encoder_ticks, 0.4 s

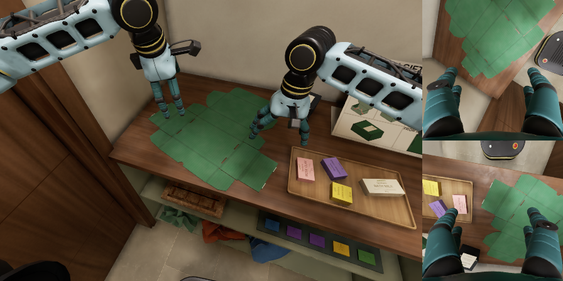R joints 90 29 -83 89 89 -97 -31, 503 -101 1036, 0 0 -100, 0 100 0, 112, tips 19 -66 131, 19 66 131, -19 66 131, -19 -66 131. L joints 101 49 -83 105 87 -91 73, 522 183 1124, 32 -4 -95, -91 -31 -29, 112, tips 19 66 131, 19 -66 131, -19 -66 131, -19 66 131. Torso joints 730. Base. Head 10 50. Camera 130 14 1425, 63 11 -77, 17 -99 0
3068,2384,1108,3061,3066,941,1701,112,19,-66,131,19,66,131,-19,66,131,-19,-66,131,3202,2606,1103,3240,3036,1014,2883,112,19,66,131,19,-66,131,-19,-66,131,-19,66,131,730,0,0,2048,2160,2619

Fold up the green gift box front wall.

3067,2384,1110,3061,3066,940,1701,112,19,-66,131,19,66,131,-19,66,131,-19,-66,131,2978,2506,1278,3152,2807,1122,2269,112,19,66,131,19,-66,131,-19,-66,131,-19,66,131,729,0,0,2048,2160,2619
